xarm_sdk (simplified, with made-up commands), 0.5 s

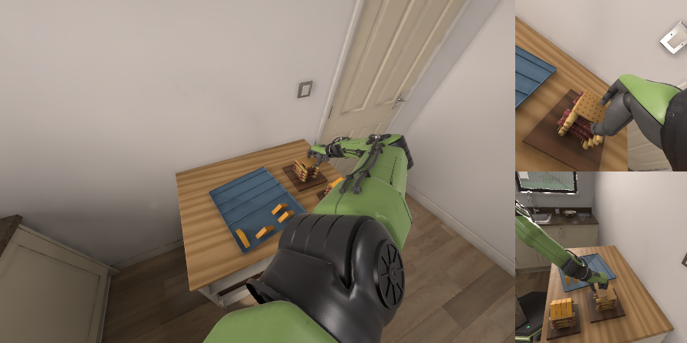R 281 -762 138, 13 -7 -99, 88 -44 14, 26, tips 15 18 125, 15 74 126, 6 44 67, -10 41 59. Base. Head -52 46. Camera 99 -64 750, 43 -55 -72, -79 -61 0
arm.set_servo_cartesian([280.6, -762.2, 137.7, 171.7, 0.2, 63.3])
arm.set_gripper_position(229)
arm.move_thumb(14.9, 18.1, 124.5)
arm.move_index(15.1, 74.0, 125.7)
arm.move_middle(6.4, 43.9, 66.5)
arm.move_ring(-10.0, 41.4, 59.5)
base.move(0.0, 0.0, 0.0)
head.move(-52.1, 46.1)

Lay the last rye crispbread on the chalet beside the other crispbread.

arm.set_servo_cartesian([281.8, -763.3, 126.0, 168.4, -0.6, 61.6])
arm.set_gripper_position(97)
arm.move_thumb(15.0, 23.7, 124.0)
arm.move_index(15.6, 68.5, 125.0)
arm.move_middle(6.5, 44.5, 65.8)
arm.move_ring(-10.0, 41.4, 59.4)
